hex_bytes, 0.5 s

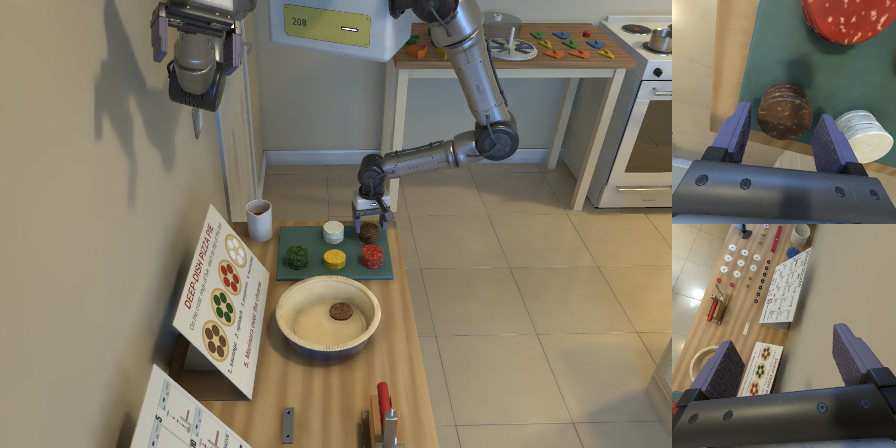R -199 317 828, 4 70 -71, -85 -35 -40, 94. L 105 984 1320, 0 100 0, -98 0 -22, 65. Base. Camera 1044, 1 60 80, 100 -1 0

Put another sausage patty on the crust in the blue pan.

8008008008008008000007FA80087180080080067B800800800
